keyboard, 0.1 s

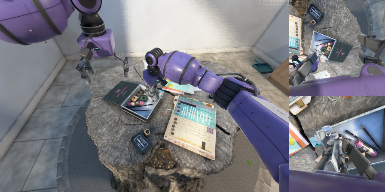R 48 519 478, 0 100 0, -88 0 -47, 20. L -144 288 354, 0 100 0, -99 0 -10, 128. Head -6 49. Camera 1122, 0 75 66, 100 0 0

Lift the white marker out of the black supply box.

R> f4
